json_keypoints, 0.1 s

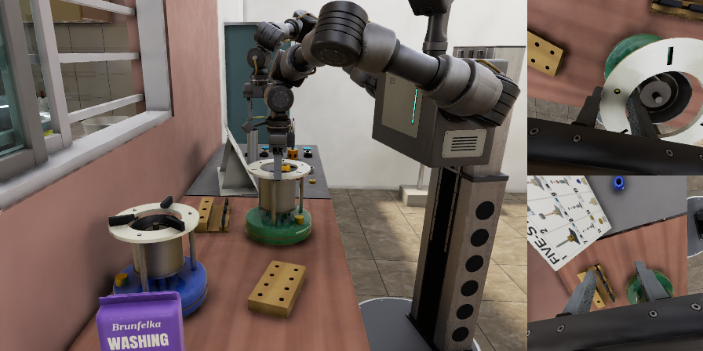R 500 -329 312, 0 0 -100, -96 27 0, 56. L 503 43 218, 0 0 -100, -20 -98 0, 37. Base. Camera 696 1030 542, -15 -94 -31, -99 15 0
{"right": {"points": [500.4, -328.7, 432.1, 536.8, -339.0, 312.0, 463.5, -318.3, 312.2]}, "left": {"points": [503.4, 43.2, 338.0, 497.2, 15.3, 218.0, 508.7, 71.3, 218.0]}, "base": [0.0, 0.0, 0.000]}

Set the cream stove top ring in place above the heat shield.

{"right": {"points": [500.3, -328.7, 432.3, 536.7, -339.0, 312.3, 463.4, -318.3, 312.4]}, "left": {"points": [503.5, 43.3, 332.8, 498.5, 20.3, 212.8, 507.7, 66.1, 212.8]}}
